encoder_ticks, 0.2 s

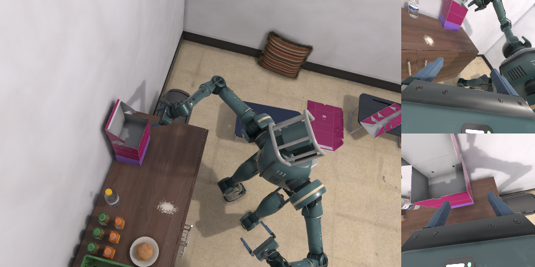R joints 130 78 -110 100 63 -87 -118, 490 -539 1095, 48 -47 -74, -71 -71 -1, 87. L joints 32 58 -4 109 -48 84 -27, 386 215 1092, 0 -95 -31, -94 -11 32, 110. Torso joints 336. Camera 847 225 2602, -31 -33 -89, -85 52 9
3522,2938,794,3185,2762,1053,707,87,2415,2705,2003,3291,1500,3001,1735,110,336

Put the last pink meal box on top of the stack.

3540,2967,816,3284,2769,980,749,110,2415,2705,2003,3291,1500,3000,1736,110,336
